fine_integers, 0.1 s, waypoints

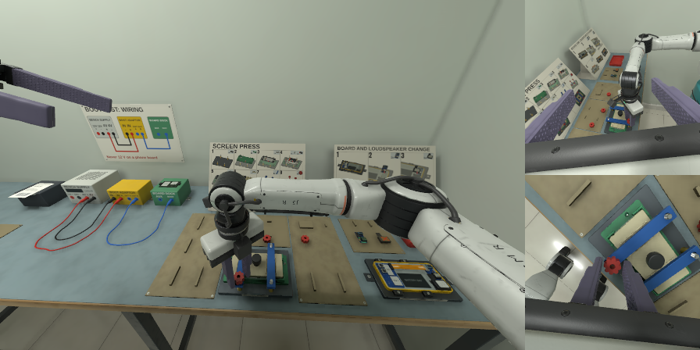R 434 12 67, 0 0 -100, 50 -87 0, 34. L 462 217 471, 12 -92 -38, -99 -14 3, 128. Base. Camera 160 -12 507, 87 -12 -48, -13 -99 0
43448,1196,6702,30312,8127,31,3422,46245,21716,47109,16230,-13798,10481,12800,0,0,0

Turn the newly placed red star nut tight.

43489,1231,6763,27611,14997,-83,3421,46223,21733,47127,16230,-13798,10482,12800,58,-10,-5
